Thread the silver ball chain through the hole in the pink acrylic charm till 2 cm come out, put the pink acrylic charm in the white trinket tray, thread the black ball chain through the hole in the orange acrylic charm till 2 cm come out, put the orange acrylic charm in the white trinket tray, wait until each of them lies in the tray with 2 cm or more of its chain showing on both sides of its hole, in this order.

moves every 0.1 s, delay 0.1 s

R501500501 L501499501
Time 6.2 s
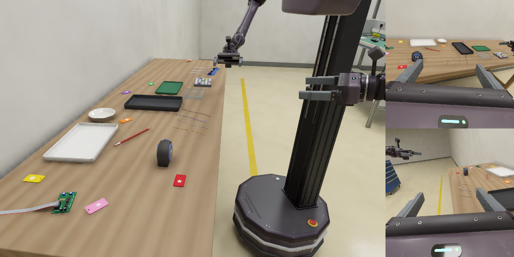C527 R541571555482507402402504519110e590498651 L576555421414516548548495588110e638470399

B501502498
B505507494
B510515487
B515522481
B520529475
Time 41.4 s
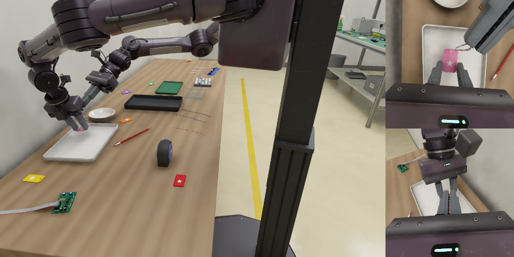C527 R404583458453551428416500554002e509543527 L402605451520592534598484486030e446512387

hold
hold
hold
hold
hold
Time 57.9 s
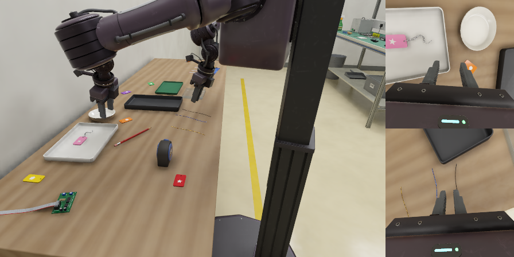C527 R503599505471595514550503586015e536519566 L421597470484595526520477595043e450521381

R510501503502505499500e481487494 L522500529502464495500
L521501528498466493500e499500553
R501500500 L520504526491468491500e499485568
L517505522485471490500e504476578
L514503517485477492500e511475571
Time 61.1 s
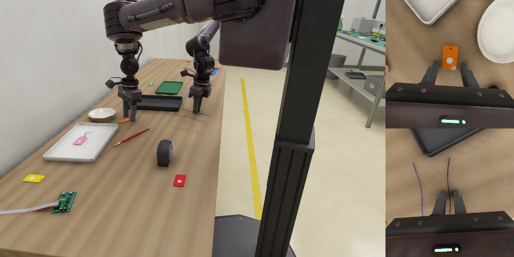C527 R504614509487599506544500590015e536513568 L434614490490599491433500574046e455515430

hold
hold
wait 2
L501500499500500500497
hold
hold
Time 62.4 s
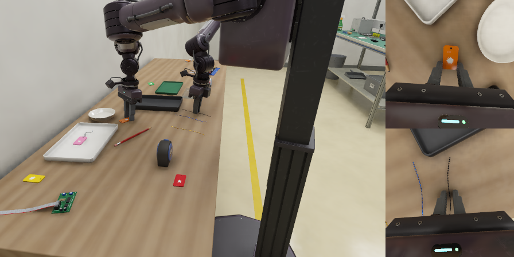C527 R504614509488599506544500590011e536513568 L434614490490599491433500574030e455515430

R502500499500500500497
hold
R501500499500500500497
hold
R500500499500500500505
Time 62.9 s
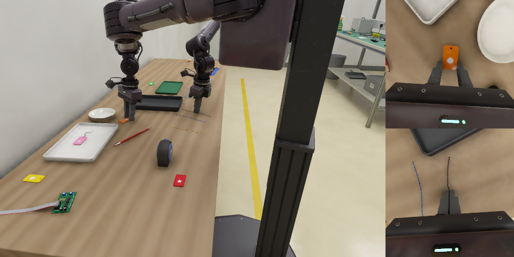C527 R504614509487599506544500590001e536513568 L434614490490599491433500574030e455515430

hold
hold
hold
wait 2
R500496498 L500495498501502500500
R499491498500499501500 L500489496502504501500
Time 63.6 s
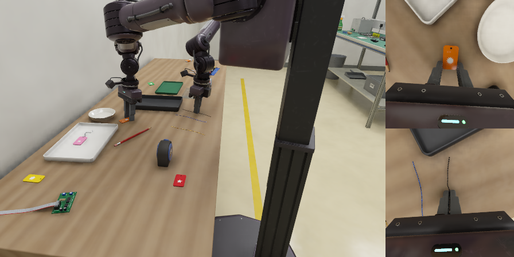C527 R504613509488599506544500590002e536513568 L434613490490599492434500575030e455515429

R497481496499496502500 L497482494505510503500
R495471494497494503500 L496478491508517505500
R492461493496492504500 L494476487511523508500
R489456491495489505500 L494476485513528509500
R485456488494487507500 L494480482509531509500
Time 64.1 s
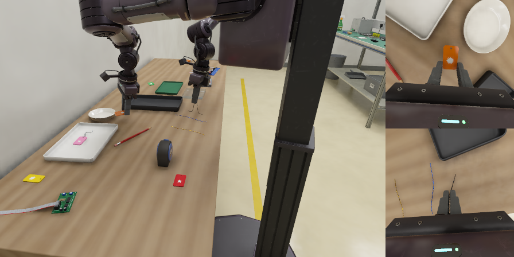C527 R500596506481598498532509594002e543505571 L432602485479597513465480592030e446507407

R481460485494486508500e514482505 L493485480504532509500e495483461
R475470482494485509500e506488503 L491491478498532506500e497482473
R469481479493484510500e500494500 L490496476493533504500
R465490476493484511500e494502499 L490499474491534503500
R462495473494484512500e488508497 L490499473491534503500e501485487
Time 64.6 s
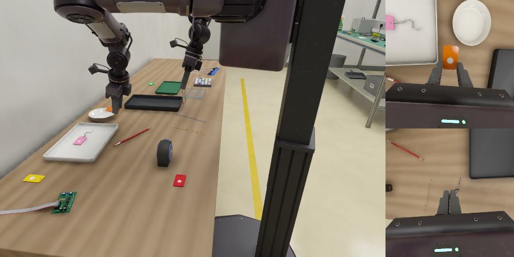C527 R487582497469593481504522598002e546499573 L427598474480595522521482596030e444499393

R461496471495484513500e485509495 L491498473492534503500e502482489
R461498471495485514500 L491498474493535503500e501485491
R462500472495485514500 L493501472493535502500e502488489
R461499472495485515500 L492500472493535502500
R461498472496486516500 L493499473494535501500
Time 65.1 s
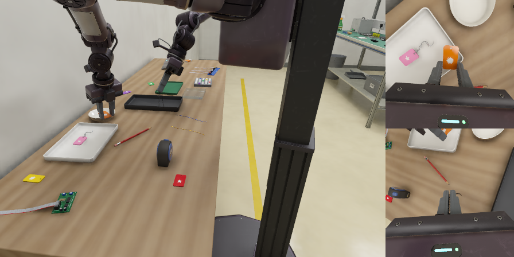C527 R466581482456581461469527591002e538504570 L422598460489598518577497564030e445491385

R461498473496487517500 L493499473495535501500e502496491
R462499473496488517500 L493503472497534499500e502503488
R462499473497488518500 L494507472498534496500e501510490
R462499473498489518500 L494512474501533492500e500517496
R463499473498490518500 L494516477504532490500e498516503
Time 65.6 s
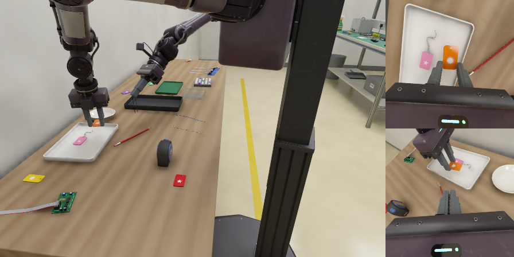C527 R444580467445562444440518578002e527511564 L417600445503599516600497504030e447490378

R465500474498491517500 L496515481505526490500e497514509
R467501476498493515500 L498511487504518492500e496513512
R473503478499495512500 L500506493502509496500
R479503480499497508500
R484504482499499504500 L502499500
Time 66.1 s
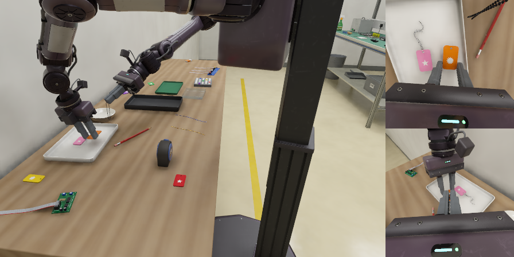C527 R424581453439544434427501568002e513520551 L415606438522596518594484469030e446497380

R488504485
R491503489
R494503493500500500500
R497502497
R499501499
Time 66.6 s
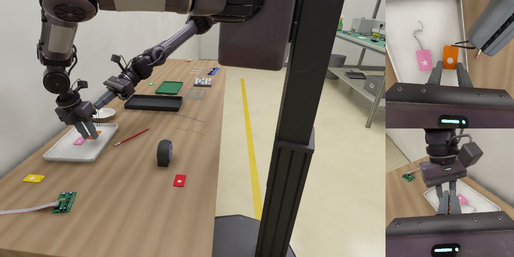C527 R419583447439543434427500568002e509523545 L415606437522596518594484469030e446497380

hold
R502499500 L502499500500501500500
hold
hold
hold
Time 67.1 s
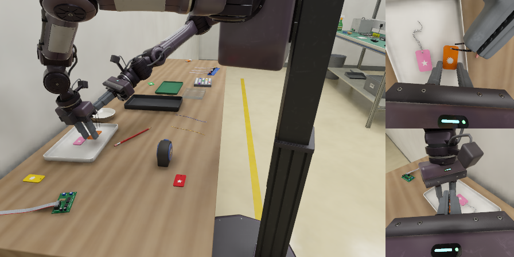C527 R419583447439543434427500568002e508523545 L415606437522596518594484469030e446497380

hold
R502499501
R502499502
hold
hold
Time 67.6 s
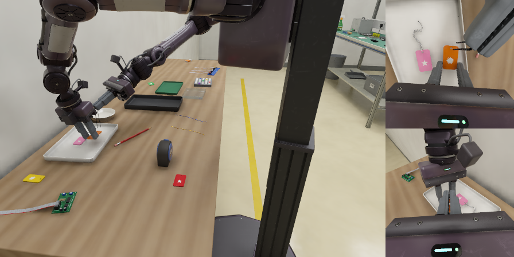C527 R419583447439543434427500568002e509523545 L415606437522596518594484469030e446497380

hold
hold
hold
hold
hold
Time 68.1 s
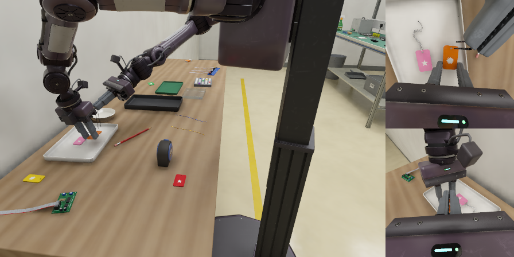C527 R419583447439543434427500568002e509523545 L415606437522596518594484469030e446497380

hold
hold
hold
hold
hold
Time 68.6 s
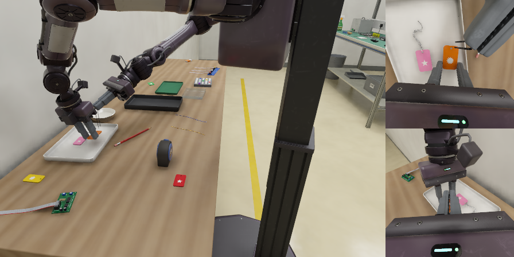C527 R419583447439543434427500568002e509523545 L415606437522596518594484469030e446497380

hold
hold
hold
hold
hold
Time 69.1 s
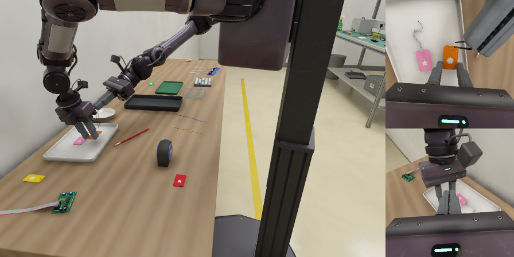C527 R419583447439543434427500568002e509523545 L415606437522596518594484469030e446497380

hold
hold
hold
hold
hold
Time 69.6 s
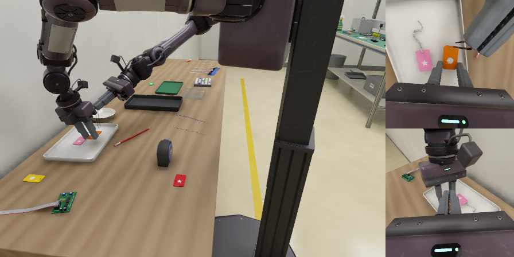C527 R419583447439543434427500568002e509523545 L415606437522596518594484469030e446497380

hold
hold
hold
hold
hold
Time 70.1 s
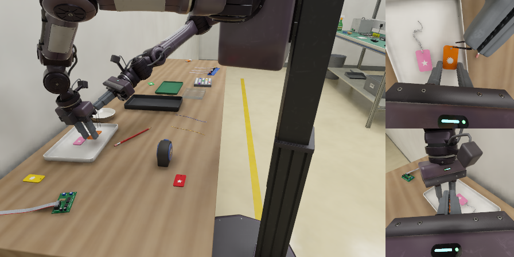C527 R419583447439543434427500568002e509523545 L415606437522596518594484469030e446497380

hold
hold
hold
hold
hold
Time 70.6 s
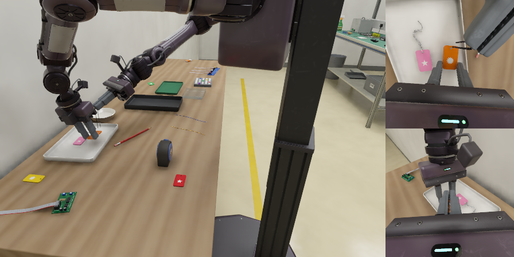C527 R419583447439543434427500568002e509523545 L415606437522596518594484469030e446497380

hold
hold
hold
hold
hold
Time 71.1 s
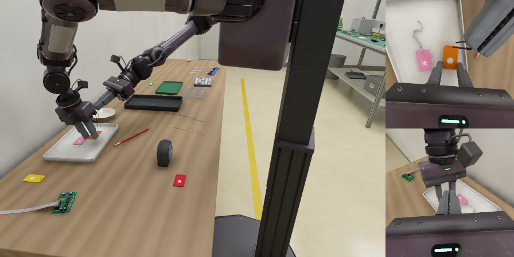C527 R419583447439543434427500568002e509523545 L415606437522596518594484469030e446497380

hold
hold
hold
hold
hold
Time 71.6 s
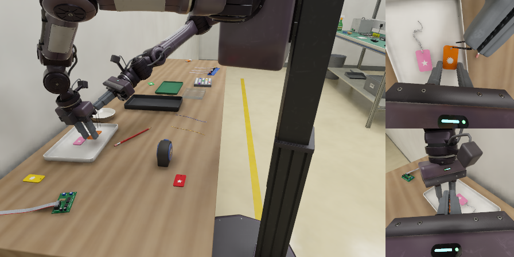C527 R419583447439543434427500568002e509523545 L415606437522596518594484469030e446497380

hold
hold
hold
hold
hold
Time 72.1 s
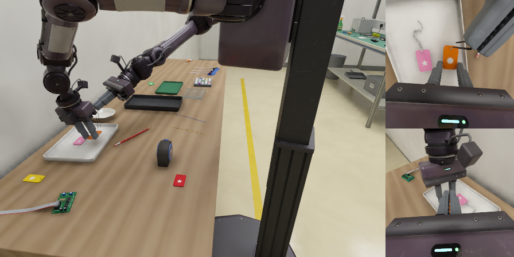C527 R419583447439543434427500568002e509523545 L415606437522596518594484469030e446497380

hold
hold
hold
hold
hold
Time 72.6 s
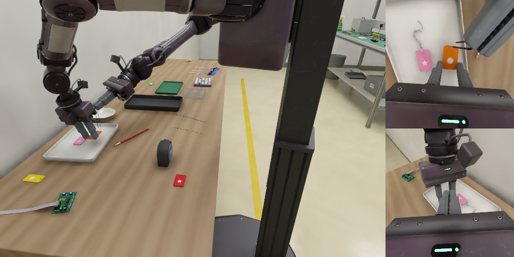C527 R419583447439543434427500568002e509523545 L415606437522596518594484469030e446497380

hold
hold
hold
L503498501
L504498502
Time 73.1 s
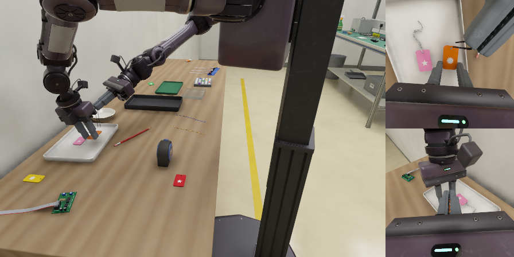C527 R419583447439543434427500568002e509523545 L415606437522596518594484469030e446497380

hold
L503498501
L502497501
L501496501
L501496501
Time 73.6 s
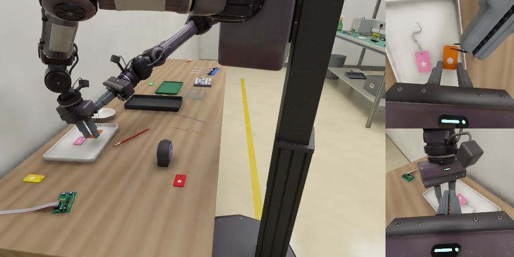C527 R419583447439543434427500568002e509523545 L416605438522596518594484469030e446497380

L501496501
L501496500
L501496500
L501496501
L501496501
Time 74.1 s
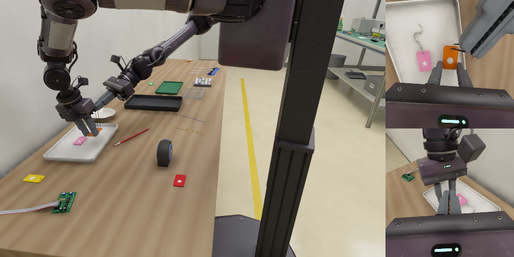C527 R419583447439543434427500568002e509523545 L416604438522596518594484469030e446496380

L501496501
L501496501
L501496501
L501496500
L501495500
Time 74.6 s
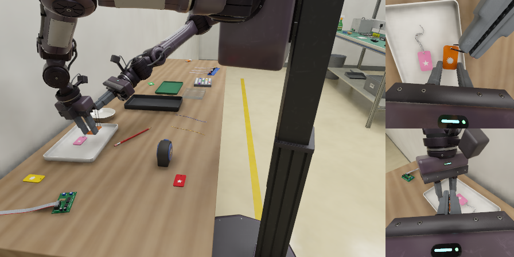C527 R419583447439543434427500568002e509523545 L415602438522596518594484469030e446495380

L501495501
L501496501
L501496501
L502496500
L503496500
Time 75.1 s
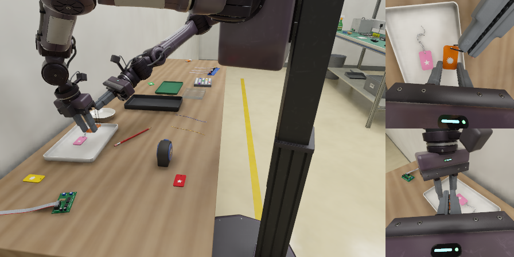C527 R419583447439543434427500568002e509523545 L415600439522596518594484469030e446494379

L502497500
hold
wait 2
L502498500
L501497499
hold
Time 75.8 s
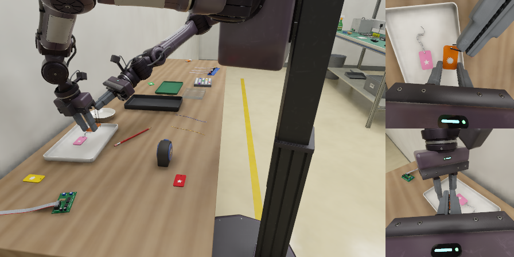C527 R419583447439543434427500568002e509523545 L415599438522596518594484469030e446493379

R501501500 L501498500
R501505500
R502508501
R502510501 L502501500
R502513501 L502503500
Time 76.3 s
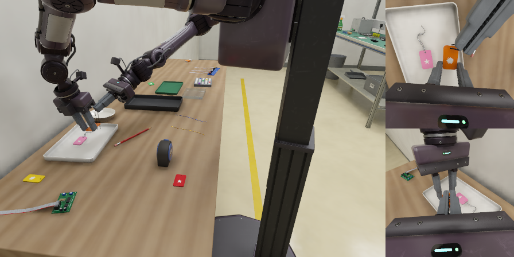C527 R419585447439543434427501568002e509524544 L415599438522596518594484469030e446493379

R502515501 L502504500
R502514502 L501504501
R503512502 L501504501
R503511502 L502503500
R503508502 L502501500
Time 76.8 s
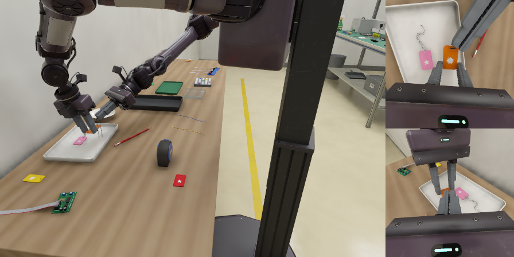C527 R419594448439543434427500568002e509529542 L415602438522596518594484469030e446495379

R502504502 L502500500
R502502501
hold
hold
hold
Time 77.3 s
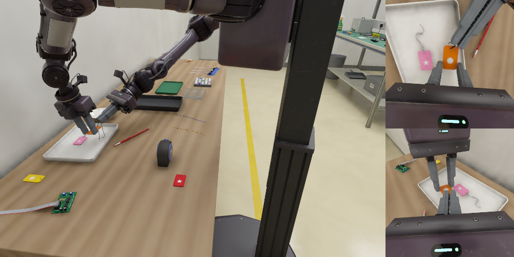C527 R419596448439543434427500568002e509529542 L415602438522596518594484469030e446495379

R502499500500500500513
hold
hold
hold
hold
hold
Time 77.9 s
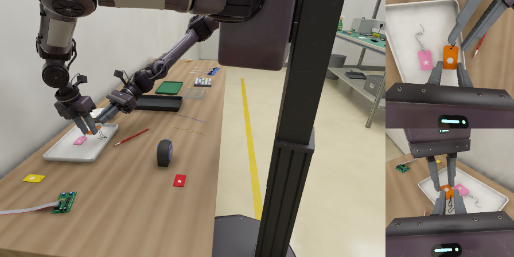C527 R420596448439543434427500568015e509529542 L415602438522596518594484469030e446495379

hold
hold
hold
hold
hold
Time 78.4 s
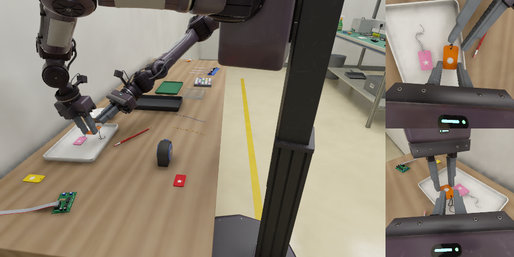C527 R420596448439543434427500568015e509529542 L415602438522596518594484469030e446495379

hold
hold
hold
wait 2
R505494505
R510490510 L501500500
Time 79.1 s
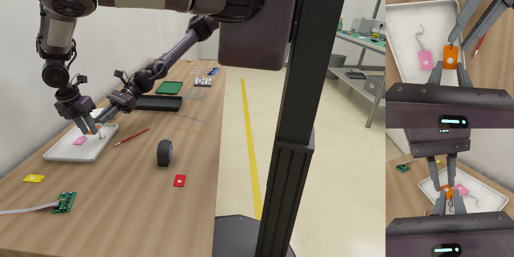C527 R419596448439543434427500568015e509529542 L415602438522596518594484469030e446495379

R514485516 L501500498500500503500
R518482519500500500506e511484521 L501501495501500506500
R518481519502501498500 L499504490502499507500
R517483516505502495519 L498509486502499508500
R514486514507503491500 L497513483501500507500
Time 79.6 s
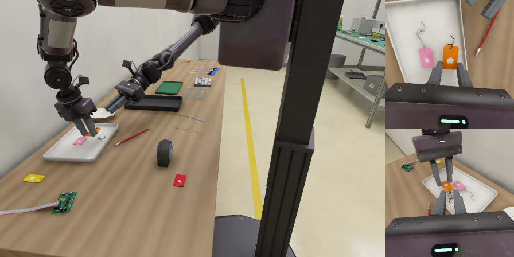C527 R428587457439546436428501569015e516520554 L414604435514597519595492469030e448495372

R512488513509504489532 L496515483501500505500
R511489512511505488500 L496514486501500503500
R511489512512505488517 L497511489501500502500
R511489512512505488500 L499507493
R512490512511506488507 L501504497500500501510
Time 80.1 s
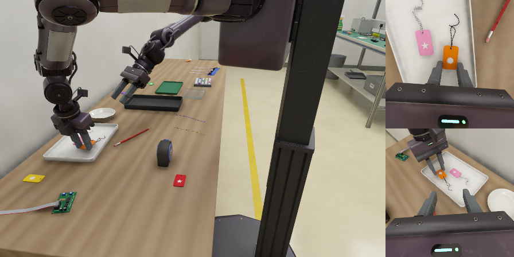C527 R433582463445567449433502575059e515510556 L412611428507597521595499469030e449498368

R510491510509505490500 L501501499
R507493508507504493500
R504496504
hold
hold
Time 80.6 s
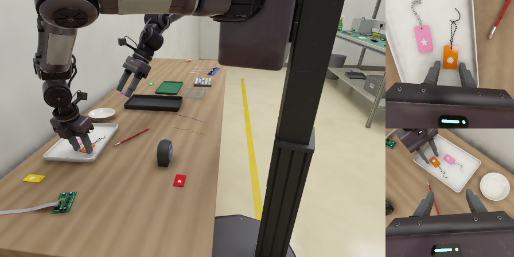C527 R437578468453580464440500580066e510502553 L412612427507597521595500469040e449498368

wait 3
R502499501
L501498500
L501489497
L500480495
L499476494
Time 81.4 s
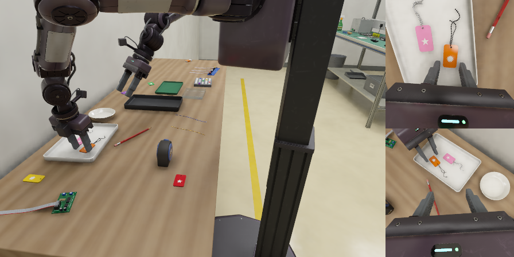C527 R437578468453580464440500580066e511502553 L412609426507597521595500469040e450498367

L500477494500500500505
L503480496499500502500
L506481499498499503513
L509476500498499505500
L512470500498500507510
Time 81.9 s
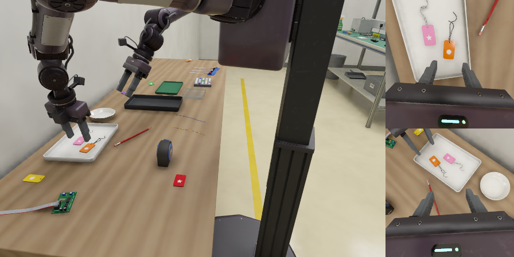C527 R437578468453580464440500580066e511502553 L412598424503598520595503470053e453492361

L514467500497499508500
L513468500497499507504
L510475500498500506500
L507482500499500504500
L504490501499500502500
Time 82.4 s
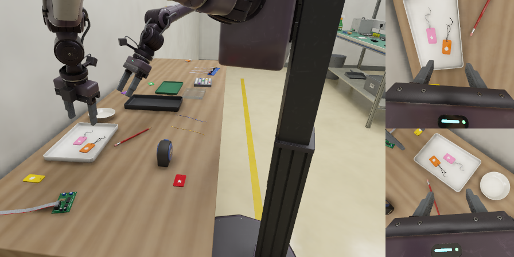C527 R437578468453580464440500580066e511502553 L418583423490598516594514470066e459487352

hold
hold
hold
L502499500
hold
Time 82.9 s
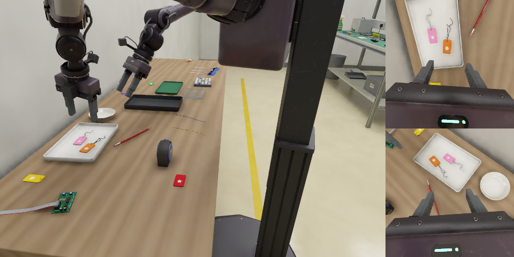C527 R437578468453581464440500580066e510502553 L418581423489598515594515470066e459486352

hold
hold
hold
hold
hold
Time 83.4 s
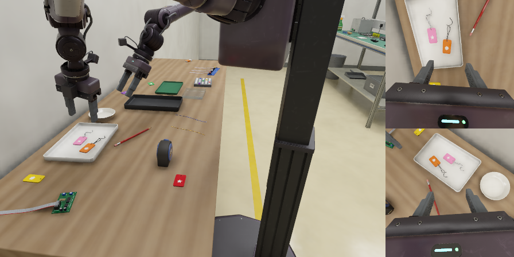C527 R437578468453580464440500580066e511502553 L419581423489598515594515470066e459486352

hold
hold
hold
hold
hold
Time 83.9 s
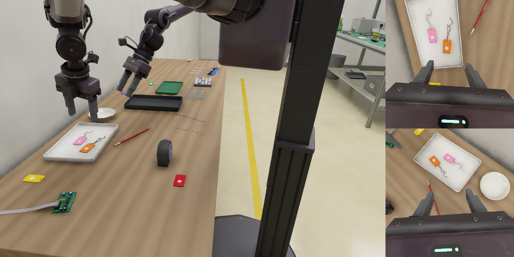C527 R437578468453580464440500580066e511502553 L419581423489598515594515470066e459486352

hold
hold
hold
hold
hold
